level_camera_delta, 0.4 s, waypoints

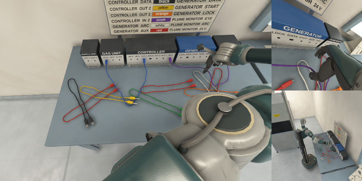R 407 563 474, 0 100 0, 54 -1 84, 58, tips 15 10 124, 23 83 125, 7 83 125, -10 40 66, -21 39 60. Base. Head -37 60. Camera 1442, 0 87 49, 100 0 0

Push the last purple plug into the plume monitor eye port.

R500498501500500500501t500500500i500500500m500500500r499500500l501500500 B500500500 E500500
